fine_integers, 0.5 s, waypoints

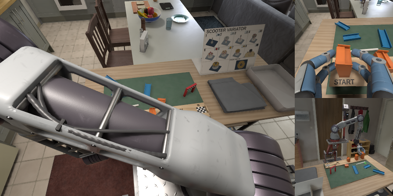R 515 343 115, 84 1 -54, 1 -100 0, 36, tips 18 -27 146, 18 26 146, -18 26 146, -18 -26 147. Base. Head -8 55. Camera 170 180 736, 57 -8 -82, -14 -99 0
51472,34319,11470,-27557,-128,-15022,3646,1811,-2672,14639,1842,2574,14593,-1842,2571,14614,-1842,-2648,14679,0,0,0,-1407,9615

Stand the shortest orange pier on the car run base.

59075,30642,15936,-28320,829,-14215,7709,1815,-4808,14642,1842,4787,14600,-1842,4810,14621,-1842,-4805,14623,2,-2,-1,-1411,9613
